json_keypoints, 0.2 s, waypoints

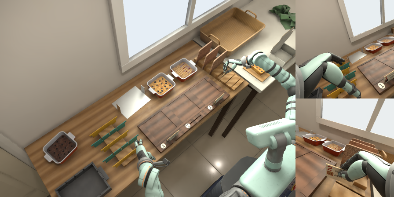R 644 -343 99, 5 53 -85, 100 4 9, 0, tips 13 31 104, 19 40 105, 4 43 105. L 531 391 233, 16 -45 -88, -98 0 -17, 81, tips 13 10 103, 18 -89 104, 3 -89 105. Base. Camera 256 610 1217, 41 -34 -85, -64 -77 0
{"right": {"points": [637.8, -406.6, 200.3, 634.0, -343.8, 97.6, 653.9, -342.9, 99.4], "thumb": [12.6, 31.3, 104.2], "index": [19.4, 40.2, 104.9], "middle": [3.6, 42.8, 104.6]}, "left": {"points": [511.8, 445.0, 338.5, 481.1, 390.6, 224.3, 580.2, 391.0, 241.8], "thumb": [12.7, 10.3, 103.3], "index": [17.8, -89.0, 104.3], "middle": [3.4, -89.5, 105.3]}, "base": [0.0, 0.0, 0.000]}

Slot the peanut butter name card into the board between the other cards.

{"right": {"points": [625.3, -362.6, 205.5, 621.6, -301.1, 102.0, 641.5, -300.2, 103.8], "thumb": [14.7, 47.9, 97.7], "index": [16.7, 32.1, 101.9], "middle": [4.0, 38.8, 102.6]}, "base": [-0.1, 0.0, 0.000]}
